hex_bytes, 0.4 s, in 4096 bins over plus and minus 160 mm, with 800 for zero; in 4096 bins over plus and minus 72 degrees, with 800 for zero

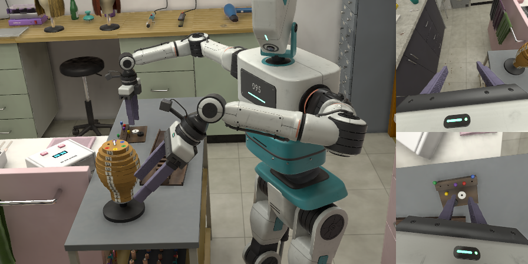R -323 927 2002, 0 100 0, 28 0 96, 39. L -175 669 1069, -70 71 -7, -9 1 100, 91. Base. Camera 994, -2 45 89, 100 6 0

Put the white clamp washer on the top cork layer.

8057FA903800800800B2D8008008008008008004A9800800800
